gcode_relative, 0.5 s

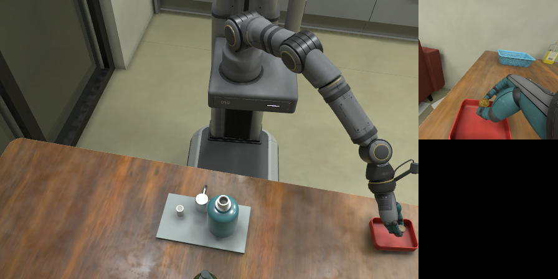R 585 436 65, 18 58 -80, 96 -29 0, 8, tips 12 23 104, 13 50 105, 6 38 52. Base. Camera 1090 -10 1026, -61 -6 -79, -9 100 0

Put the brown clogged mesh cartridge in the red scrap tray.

G91 G1 X-4.2 Y-2.3 Z-20.4 A0.0 B0.0 C0.0 S6.1
M100 (thumb) -0.8 -14.4 3.5
M100 (index) -1.9 13.4 4.7
